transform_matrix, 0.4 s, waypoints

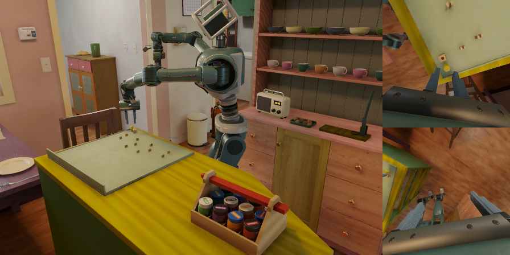R 399 -310 302, 0 0 -100, 0 -100 0, 110. L 528 18 70, 0 0 -100, 98 22 0, 30. Base. Camera 147 1632 624, 2 -94 -34, -100 -2 -1
right matrix: 1.000 0.000 0.000 0.399 0.000 -1.000 0.000 -0.310 0.000 0.000 -1.000 0.302; gripper: 0.110
left matrix: -0.221 0.975 0.003 0.528 0.975 0.221 -0.003 0.018 -0.004 0.002 -1.000 0.070; gripper: 0.030
base: 0.000 0.000 0.000

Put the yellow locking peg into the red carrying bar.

right matrix: 1.000 0.000 0.001 0.399 0.000 -1.000 0.000 -0.310 0.001 0.000 -1.000 0.301
left matrix: -0.221 0.975 0.002 0.527 0.975 0.221 -0.003 0.019 -0.003 0.002 -1.000 0.043
